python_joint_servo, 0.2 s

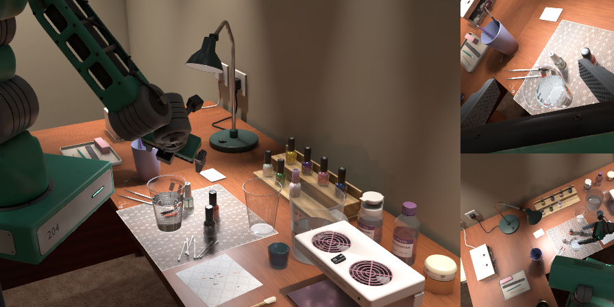R joints 0 -4 42 111 -61 35 -50, 301 254 207, -29 72 -63, 94 7 -34, 110. Torso joints 542. Camera 766 -790 713, -28 87 -40, 95 30 -1
arm.servo_j([0.005, -0.069, 0.735, 1.942, -1.068, 0.607, -0.875])
arm.gripper.move(0.110)
torso.move(0.542)

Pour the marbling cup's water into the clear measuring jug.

arm.servo_j([0.009, -0.081, 0.801, 1.927, -1.009, 0.613, -1.177])
